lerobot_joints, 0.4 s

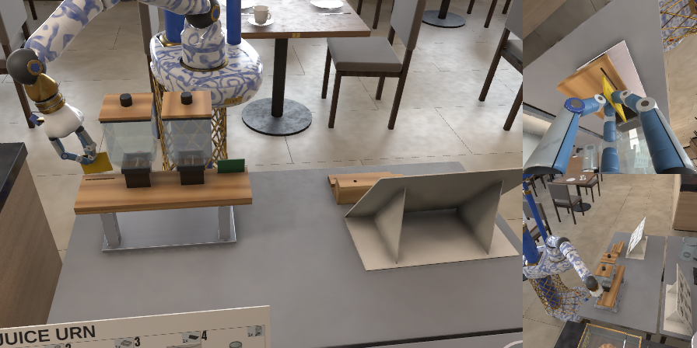R joints 55 57 2 58 14 76 -162, 443 -423 218, 10 29 -95, -25 93 26, 0, tips 0 -6 146, 9 5 147, -6 3 146. Torso joints 588. Base. Camera 1429 -423 891, -71 34 -62, 40 91 3
{"j1.pos": 55.0, "j2.pos": 57.1, "j3.pos": 1.6, "j4.pos": 57.8, "j5.pos": 13.9, "j6.pos": 75.8, "j7.pos": -162.1, "grip.pos": 0, "thumb_x.pos": 0.0, "thumb_y.pos": -6.2, "thumb_z.pos": 145.8, "index_x.pos": 8.7, "index_y.pos": 5.3, "index_z.pos": 146.6, "middle_x.pos": -5.8, "middle_y.pos": 3.1, "middle_z.pos": 145.7, "t1.pos": 588.1, "forward.pos": 0.0, "left.pos": 0.0, "turn_left.pos": 0.0}

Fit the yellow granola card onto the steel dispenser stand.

{"j1.pos": 54.1, "j2.pos": 59.1, "j3.pos": 1.1, "j4.pos": 54.4, "j5.pos": 12.8, "j6.pos": 78.7, "j7.pos": -161.4, "grip.pos": 7, "thumb_x.pos": 0.0, "thumb_y.pos": 8.9, "thumb_z.pos": 137.3, "index_x.pos": -13.0, "index_y.pos": -7.7, "index_z.pos": 131.8, "middle_x.pos": 12.8, "middle_y.pos": -7.2, "middle_z.pos": 131.8, "t1.pos": 588.1, "forward.pos": -0.1, "left.pos": 0.1, "turn_left.pos": 0.0}
